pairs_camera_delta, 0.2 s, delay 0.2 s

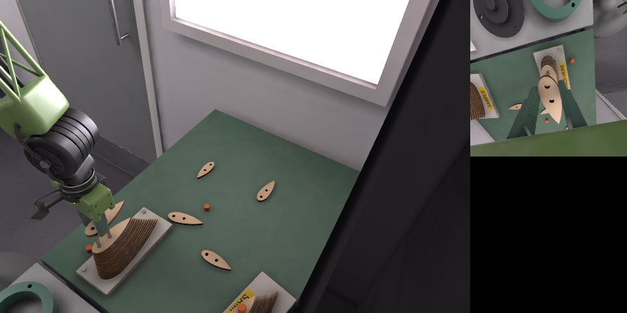R -291 150 756, -4 72 70, -84 -40 36, 34. Camera 827, 4 -71 -70

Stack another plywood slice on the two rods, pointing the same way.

position x=-1 y=+7 z=+7 grip=-3
